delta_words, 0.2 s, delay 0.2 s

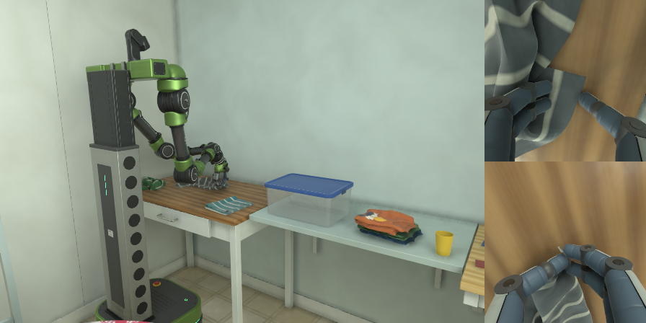R -146 574 2098, -6 100 -4, -78 -7 -62, 0, tips 0 -5 141, 12 6 144, -12 6 144. L -163 599 2340, -3 100 -3, 64 5 77, 32, tips 0 25 146, 12 -24 147, -12 -24 147. Base. Camera 1400, 0 20 98, 100 2 0

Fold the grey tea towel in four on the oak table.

R right 0t500515492i500486493m500485493 L left 1 down 7 close 1t500500500i500500500m500500500 B500500500
